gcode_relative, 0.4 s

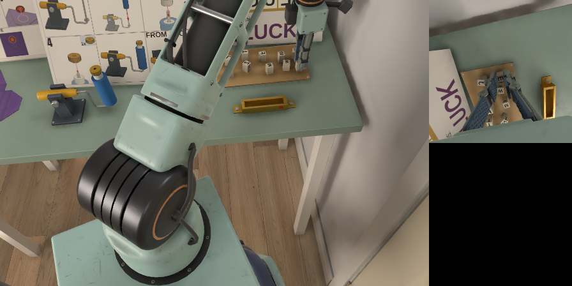R 412 -474 862, 1 0 -100, -97 26 -1, 17. Base. Camera -209 -38 1560, 55 -15 -82, -37 -92 -8

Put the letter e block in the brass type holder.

G91 G1 X-2.0 Y6.6 Z26.6 A0.0 B0.0 C0.0 S9.4
